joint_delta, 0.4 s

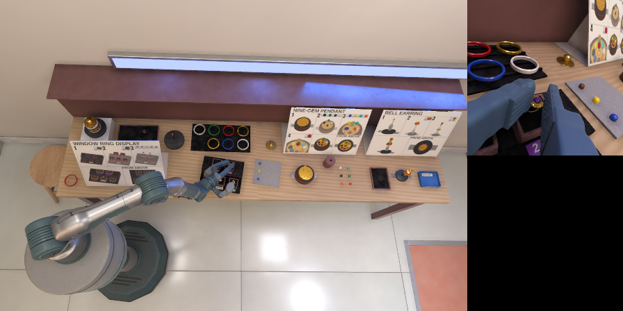R joints 57 80 81 157 54 8, 528 -625 73, 76 -58 -30, -61 -79 0, 14. Torso joints 312. Base. Camera -13 -637 1630, 36 0 -93, 11 -99 4

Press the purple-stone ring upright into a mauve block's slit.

R499503498501501499496 B500500500
